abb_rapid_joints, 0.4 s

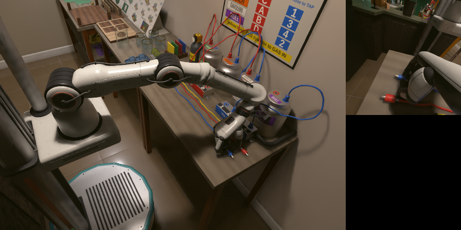R joints 19 78 42 -61 119 142, 602 -324 -4, -6 -34 -94, -98 18 0, 0, tips 25 50 153, 26 81 155, 9 62 95, -14 58 85, -30 57 77. Torso joints 595. Base. Camera 69 -696 866, 36 59 -72, 87 -50 2
MoveAbsJ [19.3,77.5,41.8,-61.5,118.5,142.2], vmax, fine, tool0;
g_MoveTo 0.3;
Set_thumb [24.8,49.8,153.2];
Set_index [25.8,81.1,155.5];
Set_middle [9.5,61.6,95.4];
Set_ring [-13.9,57.9,85.0];
Set_little [-30.3,57.5,76.7];
Set_torso [595.0];
Set_base [0.0,0.0,0.0];

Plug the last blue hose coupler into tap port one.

MoveAbsJ [19.3,75.0,43.9,-61.9,119.4,141.5], vmax, fine, tool0;
g_MoveTo 0.0;
Set_thumb [25.6,57.4,150.8];
Set_index [27.2,72.8,152.2];
Set_middle [9.5,62.1,90.0];
Set_ring [-13.9,59.0,79.8];
Set_little [-30.5,58.8,72.8];
